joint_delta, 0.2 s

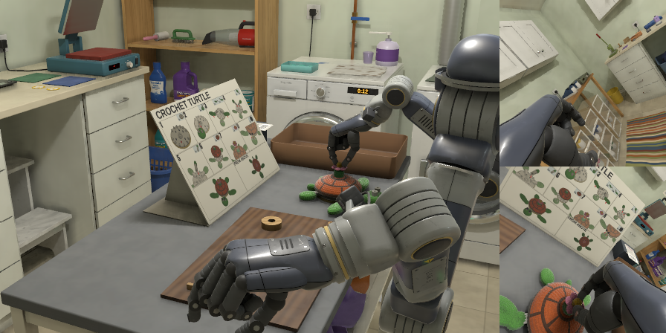R joints 33 27 -44 109 12 -87 13, 510 -163 100, 8 0 -100, 99 11 8, 2, tips 15 36 123, 16 60 125, 7 45 63, -10 43 56, -22 42 51. L joints 93 35 9 102 47 -90 -38, 176 680 225, 36 34 -87, -64 -59 -50, 27, tips 15 -18 124, 15 -76 125, 7 -44 74, -10 -40 66, -21 -39 60. Torso joints 554. Base. Camera -177 1064 597, 59 -73 -35, -78 -63 0

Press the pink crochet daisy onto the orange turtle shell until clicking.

R499496498492498503498499t503516495i503482494m500500500r500499500l501499500 L499502499502498499504501t500500500i500501500m500500500r500500500l499500500 T499 B500500500
